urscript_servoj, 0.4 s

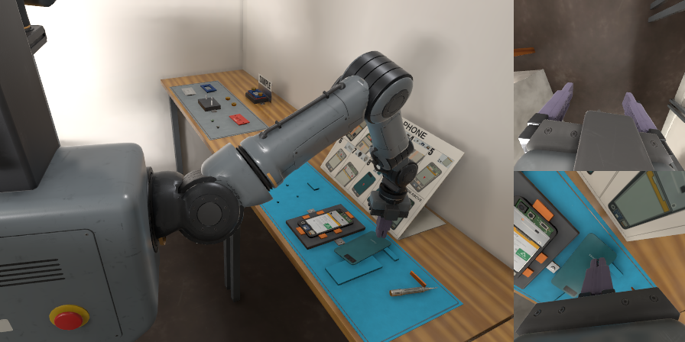R joints -23 124 -45 87 -19 33 -60, 268 -731 871, 0 0 -100, -28 -96 0, 2. L joints 22 -7 -40 87 26 -110 15, 464 -22 776, 0 0 -100, 0 -100 0, 94. Torso joints 361. Base. Camera -428 -226 1572, 82 -17 -55, -19 -98 3
servoj([-0.4030, 2.1580, -0.7768, 1.5169, -0.3323, 0.5828, -1.0555]) # right
rq_move(249) # right
servoj([0.3762, -0.1251, -0.7061, 1.5149, 0.4572, -1.9157, 0.2681]) # left
rq_move(0) # left
set_torso([0.361])
set_base([0.000, 0.000, 0.0000])

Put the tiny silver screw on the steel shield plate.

servoj([-0.4372, 2.1575, -0.4972, 1.6435, -0.5387, 0.4654, -0.5270]) # right
rq_move(255) # right
servoj([0.3767, -0.1249, -0.7062, 1.5184, 0.4574, -1.9191, 0.2685]) # left
set_torso([0.359])
